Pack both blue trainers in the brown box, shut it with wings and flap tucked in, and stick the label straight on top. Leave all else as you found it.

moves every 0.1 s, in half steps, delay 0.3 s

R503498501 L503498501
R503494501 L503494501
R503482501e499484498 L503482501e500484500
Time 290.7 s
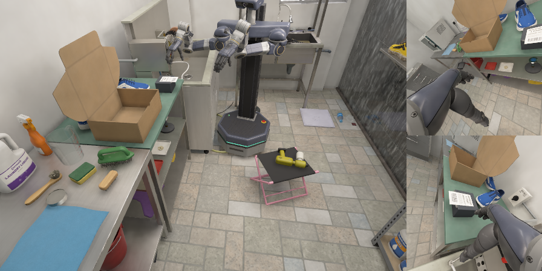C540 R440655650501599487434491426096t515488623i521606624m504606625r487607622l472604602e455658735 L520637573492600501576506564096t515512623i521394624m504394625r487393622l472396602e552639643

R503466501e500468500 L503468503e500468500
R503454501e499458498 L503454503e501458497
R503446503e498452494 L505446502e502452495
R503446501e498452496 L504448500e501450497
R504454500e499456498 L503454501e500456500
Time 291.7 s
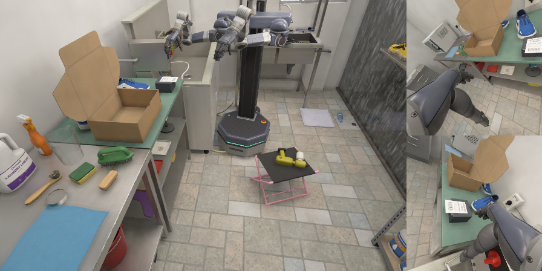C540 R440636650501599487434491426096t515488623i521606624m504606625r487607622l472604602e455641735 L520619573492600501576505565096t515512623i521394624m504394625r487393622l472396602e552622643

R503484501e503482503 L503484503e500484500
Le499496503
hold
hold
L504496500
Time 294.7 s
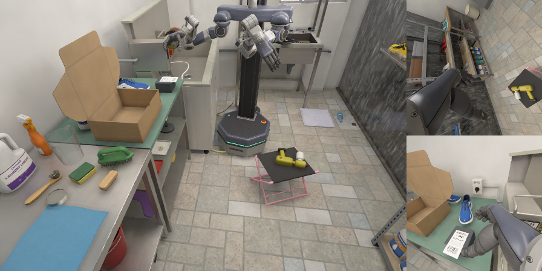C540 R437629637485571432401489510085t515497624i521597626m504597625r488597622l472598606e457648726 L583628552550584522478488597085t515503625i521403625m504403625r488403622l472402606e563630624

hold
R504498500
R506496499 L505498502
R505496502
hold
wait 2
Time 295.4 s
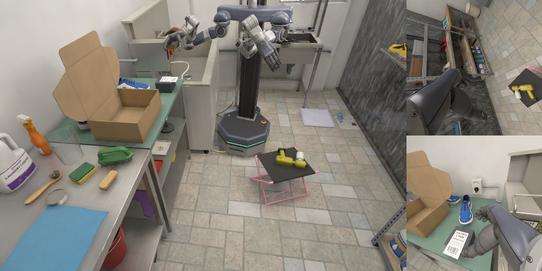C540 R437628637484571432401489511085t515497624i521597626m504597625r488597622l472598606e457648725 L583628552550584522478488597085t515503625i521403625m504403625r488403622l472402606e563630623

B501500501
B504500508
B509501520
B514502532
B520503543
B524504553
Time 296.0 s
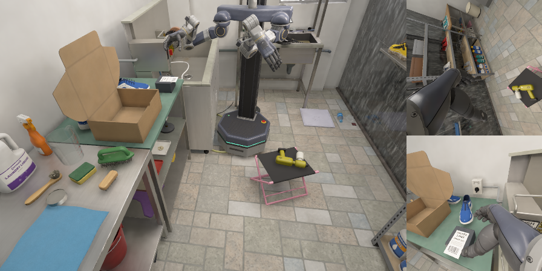C540 R438628635485571431401488510085t515497624i521597626m504597625r488597622l472598606e456648723 L584627552550584522477488597085t515503625i521403625m504403625r488403622l472402606e564630622

B528505561
B531505567
B533505572
B534506576
B535506577
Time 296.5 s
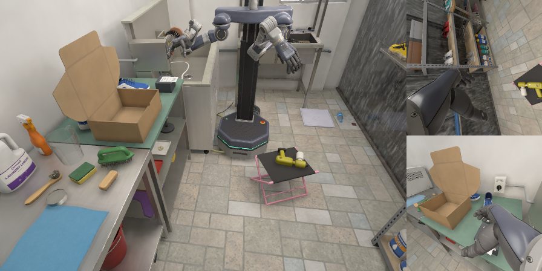C540 R450628600497571430401489493085t515497624i521597626m504597625r488597622l472598606e453648690 L609628543545584531461488591085t515503625i521403625m504403625r488403622l472402606e577630609

B534506575
B532506571
B530505566
B527504559
B523504550
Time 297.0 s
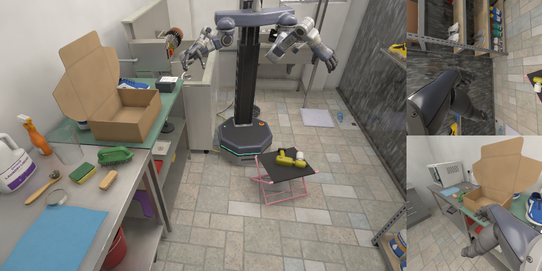C540 R483628549517571432407489465085t515497624i521597626m504597625r488597622l472598606e461648636 L652628539534584542437487576085t515503625i521403625m504403625r488403622l472402606e602630594

B518503539
B513501528
B507501516
hold
hold
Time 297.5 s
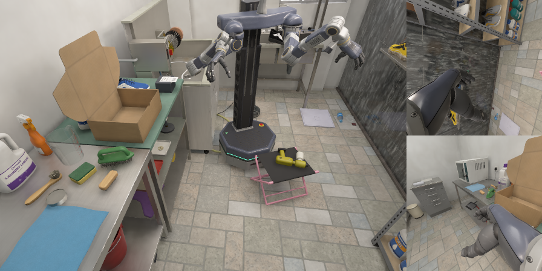C540 R517628518531571437416488446085t515497624i521597626m504597625r488597622l472598606e476648599 L683628544525584548422487561085t515503625i521403625m504403625r488403622l472402606e623630587

hold
hold
L504502500
hold
hold
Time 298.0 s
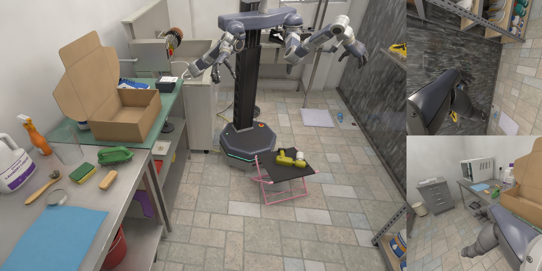C540 R521628515533571438418488444085t515497624i521597626m504597625r488597622l472598606e478648595 L687627546524584549420488559085t515503625i521403625m504403625r488403622l472402606e626630587

hold
R502498504
hold
hold
R501502502 L502504504
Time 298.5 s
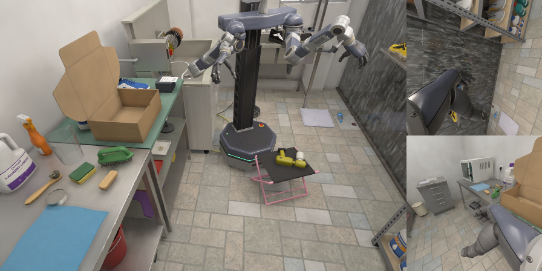C540 R521628515533571438418488444085t515497624i521597626m504597625r488597622l472598606e478648595 L687628545523584549420488559085t515503625i521403625m504403625r488403622l472402606e626630587

R502510504e500512500 L502510504e502510499
R500516504e499520498 L502518504e502518499
R501522502e501524497 L501524502e502524499
R501528502e501530497 L501528502e502528499
R502534504e501536497 L502536504e502536499
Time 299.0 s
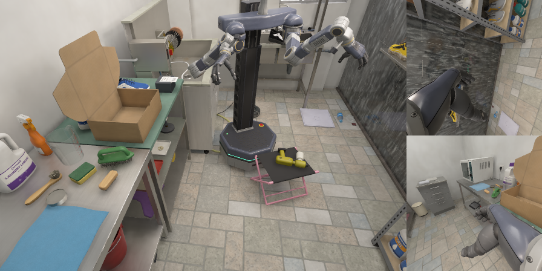C540 R521630515533571438418488444085t515497624i521597626m504597625r488597622l472598606e478649595 L687629545523584549420488559085t515503625i521403625m504403625r488403622l472402606e626631587

R502540504e501542497 L502542504e502540499
R502544504e502546499 L502546504e500544500
R502550504e503552503 L502550504e500548500
R501546502e502548504 L501548502e500546500
R501542502e501542502 L501544502e500542500
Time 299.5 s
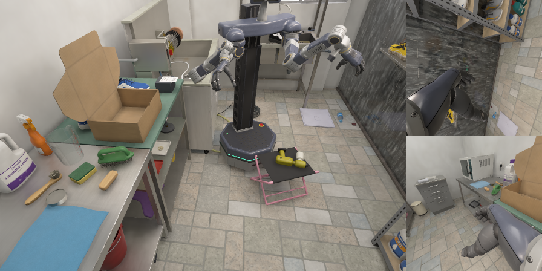C540 R521640515532571438418488444085t515497624i521597626m504597625r488597622l472598606e478658595 L687639545523584549420488559085t515503625i521403625m504403625r488403622l472402606e626640587

R501540502e500540500 L502540504e502540499
R502538504e501540497 L502540504e502540499
R502538504e501540497 L501540502e502540499
R502538504e501542497 L501540502e502540499
R501540502e501542497 L502540504e502542499
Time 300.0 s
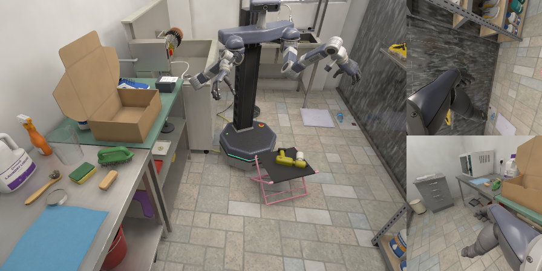C540 R521653515533571438418489444085t515497624i521597626m504597625r488597622l472598606e479671596 L687652545523584549420488559085t515503625i521403625m504403625r488403622l472402606e626653587

R501542502e501544497 L502542504e500542500
R501542502e502544499 L502544504e500544500
R502540504e502542499 L501542502e502542499
R502538504e499538498 L501538502e502540499
R501540502e499540498 L502540504e502540499
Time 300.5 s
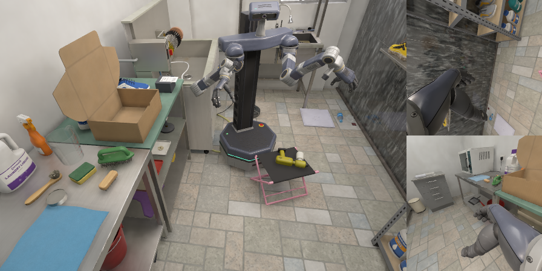C540 R521665515532571438418489444085t515497624i521597626m504597625r488597622l472598606e479683595 L687664545523584549420488559085t515503625i521403625m504403625r488403622l472402606e626665587

R501540502e501542497 L502540504e500542500
R501540502e501544497 L501544502e500542500
R501542502e502544499 L501546502e500544500
R502542504e502542499 L501542502e502542499
R502538504e501540497 L501538502e502540499
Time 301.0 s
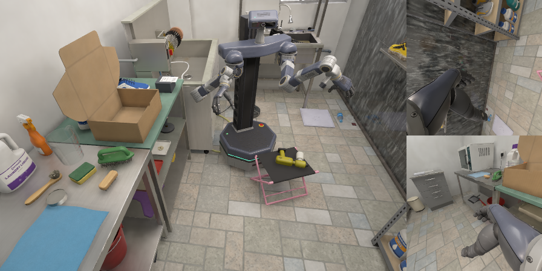C540 R521676515532571438418488444085t515497624i521597626m504597625r488597622l472598606e479694595 L687675545523584549420488559085t515503625i521403625m504403625r488403622l472402606e626676587

R501540502e501542497 L502540504e502542499
R501542502e502544499 L502544504e500544500
R501540502e502542499 L501542502e500542500
R501536502e499538498 L501538502e502538499
R501538502e499540498 L501538502e502540499
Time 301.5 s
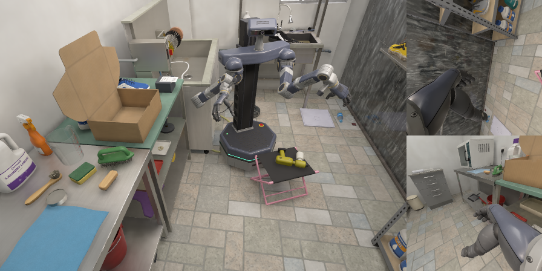C540 R521688515533571438418489444085t515497624i521597626m504597625r488597622l472598606e479706595 L687687545523584549420488559085t515503625i521403625m504403625r488403622l472402606e626688587

R502540504e501542497 L502542504e502542499
R502540504e501542497 L502542504e500542500
R503542501e502544499 L501544502e500544500
R501542502e502542499 L501542502e500542500
R501542502e500542500 L501542502e502542499
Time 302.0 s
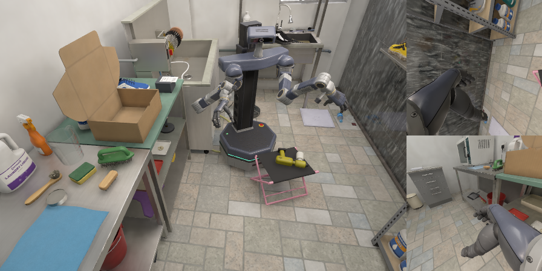C540 R521700515532571438418488444085t515497624i521597626m504597625r488597622l472598606e479718595 L687699545523584549420488559085t515503625i521403625m504403625r488403622l472402606e626700587

R501540502e500542500 L501540502e502542499
R501538502e501540497 L501540502e502540499
R501538502e501542497 L502540504e500542500
R501540502e502544499 L501542502e500542500
R501538502e500540500 L501538502e500540500
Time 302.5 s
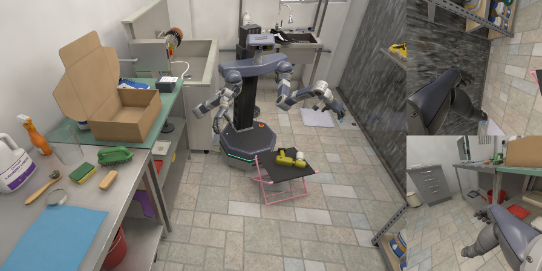C540 R521711515533571438418488444085t515497624i521597626m504597625r488597622l472598606e479729595 L687711545524584549420488559085t515503625i521403625m504403625r488403622l472402606e626711587

R502536504e499538498 L501538502e502538499
R502534504e498536496 L501534502e502536499
R503528501e499532494 L501530502e502534499
R501522502e499526494 L502524504e502526499
R501516502e499518498 L502516504e502518499
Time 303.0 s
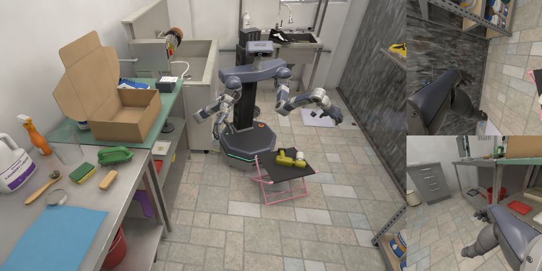C540 R521722515532571438418488444085t515497624i521597626m504597625r488597622l472598606e479741595 L687722545523584549421488559085t515503625i521403625m504403625r488403622l472402606e626723587

R501510502e500512500 L501510502
hold
hold
hold
R505502496498494501500t500508500i500493500m500492500r500492500l501496502 L503500503496500502500t500493500i500508500m500508500r500509500l501507503
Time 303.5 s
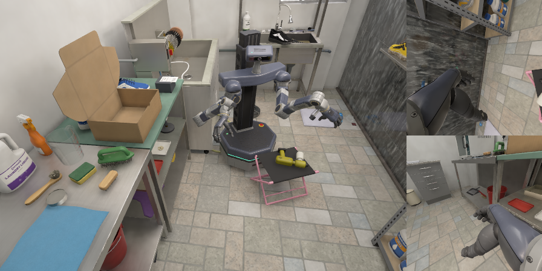C540 R521727515533571438418488444085t515497624i521597626m504597625r488597622l472598606e478747594 L687727545523584549420488559085t515503625i521403625m504403625r488403622l472402606e626729586

R509506490496486500500t500512500i500489500m500488500r500488500l501493503 L508498503493502505500t500490500i500512500m500512500r500512500l501510503
R513510486492478501500t500511500i500490500m500488500r500488500l501492503 L510496502492504506500t500490499i500512500m500512500r500512500l501511503
R518514481490472502500t500511500i500490500m500489500r500490500l500489502 L512496502490502507500t500491499i500511500m500512500r500512500l500511501
R521518482487468501500t500504500i500496500m500495500r500495500 L514496503486502508500t500491500i500512500m500512500r500511500l500511500
R523522483486466502500t500503500i500496500m500496500r500496500e512546538 L517496504485504511500t500489500i500505500m500505500r500505500l500504500
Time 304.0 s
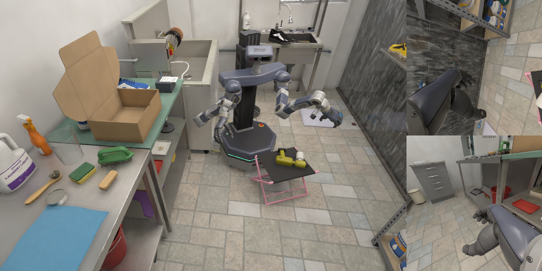C540 R523728513537570439422487438068t515505625i521589626m504588625r488588622l473593608e479749596 L688727545522586546421488561069t515496625i521412625m504412625r488412622l473411609e626729586

R523524488484468503500t500499500i500500499m500499500l500497500e513544540 L517494504483506512500t500496500i500505500m500505500r500504500l500504500
R522526491484468503500t500506500i500496500m500498500l500498500 L517494504483504512500t500497500
R522528495484468503500t500502500i500497500m500499500 L517494504483504512500t500501500i500501500m500501500
R523530499484468503500t500506500i500496500m500498500 L519494503482506510500t500494499i500503499m500501499
R524534501482468503500t500499500i500499500m500501500 L519496503482504510500t500497500i500501500m500501500
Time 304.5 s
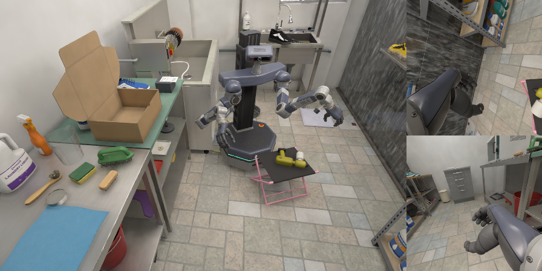C540 R529734509553564444444477420054t515512625i521582625m504580625r488580622l473583609e482760605 L692726545515593533425489565045t515484624i521424626m504424625r488423622l473422609e627727586

R523536503482470503500t500499500m500501500 L519496503483504512500t500495500i500503500m500502500
R522538506482470503500i500501500m500501500e517524534 L519494503481506512500t500501500i500499500m500499500
R524540509482470503500 L519494505481506512500t500501500m500499500
R524540511482470503500e533532521 L519496505483504512500m500499500
R525542513480470504500e549542512 L519496503483504512500
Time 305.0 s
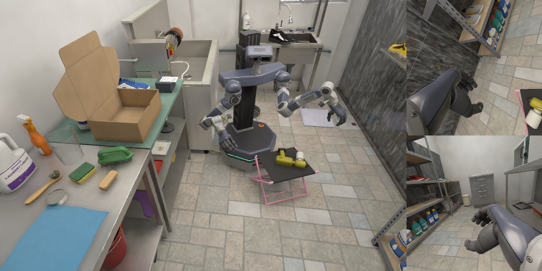C540 R536743509567557453471462412049t515515625i521579625m504580625r488580622l472582609e488771614 L696725545506598517429492570038t515480624i521427625m504426625r488425622l473423609e629724585

R526546515478470505500e550540509 L519496503483504512500
R525546518478470505500 L519494503483504512500
R527546521477470503500 L519494503481504510500
R527548523477470503500 L519496503481504510500
R525552524478470505500 L519496503483506512500
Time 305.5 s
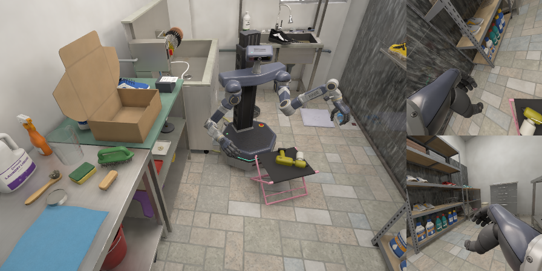C540 R543755512577552463497445416050t515514625i521579625m504580625r488580622l472582609e497780620 L701723544496600501433496574041t515481624i521425625m504425625r488425622l473423609e633721585

R526552526478472505500 L519496505483506512500
R528554529478472505500 L517496504483504512500
R526556530478472505500 L519496503483504512500e515484500
R527558532477470503500 L519496503481504512500e520482500
R530558535477470503500 L519496503481504512500e518484501
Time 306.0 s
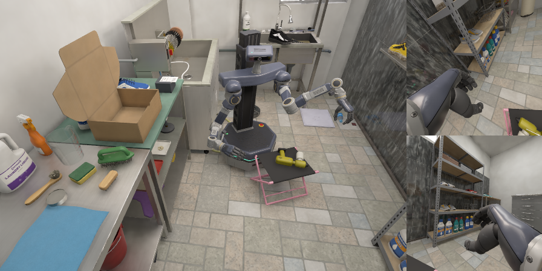C540 R551769519584548475520430432050t515514625i521579625m504580625r488580622l472582609e508786621 L705722544485598485436502577041t515481624i521425625m504425625r488425622l473423609e637717585

R528560536477472503500 L519496503483504512500
R529562538477472503500e499498487 L519496503482506510500
R530564539477472503500e496496486 L519496503483506512500
R531566541476472504500e499498483 L519498503483504512500
R530568544476474504500e501498482 L517498504483504512500
